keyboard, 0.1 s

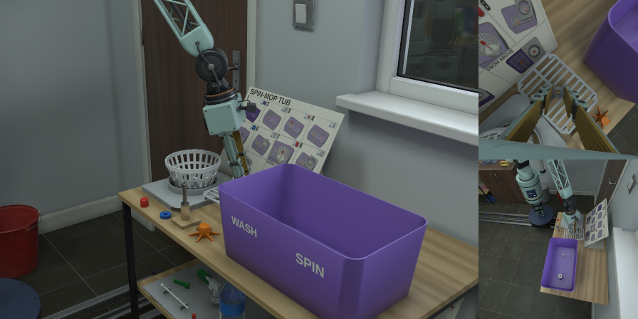R 16 602 1350, 25 97 -6, -21 0 -98, 30. Base. Camera 691, 0 37 93, 100 -1 0

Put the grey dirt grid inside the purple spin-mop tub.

> r13 x30
